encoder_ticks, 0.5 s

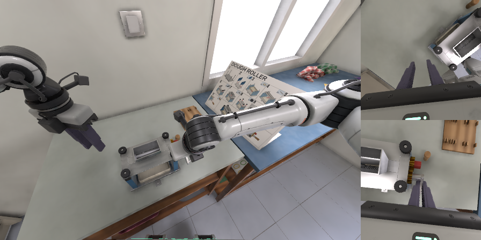R joints 89 22 -101 122 63 -80 81, 394 -20 80, 33 10 -94, 39 -92 4, 7. L joints 112 67 -104 123 -79 91 -137, 370 288 177, 0 0 -100, -19 -98 0, 37. Torso joints 355. Base. Head 0 46. Camera 151 0 526, 70 0 -72, 0 -100 0
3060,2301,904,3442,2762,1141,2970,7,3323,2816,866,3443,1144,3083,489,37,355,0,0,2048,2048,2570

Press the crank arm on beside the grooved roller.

3055,2342,907,3453,2758,1175,2935,0,3323,2817,866,3442,1144,3084,488,37,355,0,0,2048,2046,2570
